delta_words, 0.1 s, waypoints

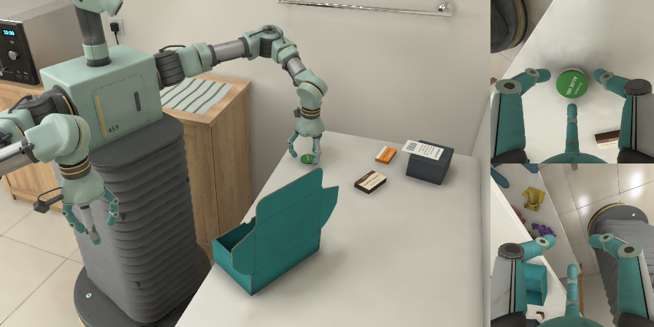R -352 663 730, 5 100 -5, -30 6 95, 56, tips 0 -36 146, 31 18 146, -31 18 147. L 191 818 1249, 0 100 0, 62 0 79, 71, tips 0 43 147, 38 -22 146, -38 -22 147. Base. Camera 848, -2 56 83, 100 3 0

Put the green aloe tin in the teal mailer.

R right 0 tipaway 0 open 1t500500500i500500500m500500500 L down 16 tipaway 0 close 1t500500500i499501501m500500500 B500500500
